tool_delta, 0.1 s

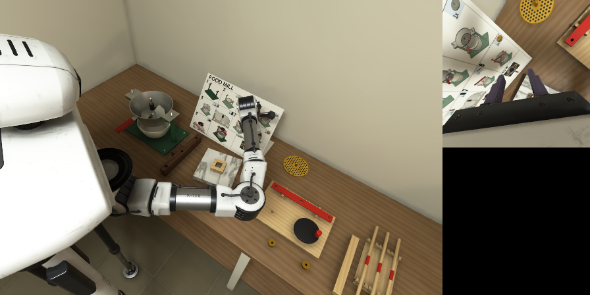R 208 808 752, 29 93 23, 31 14 -94, 48. Base. Camera 1786, 6 77 64, 100 -8 0

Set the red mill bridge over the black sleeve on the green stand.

R515544519494494517500 B500500500
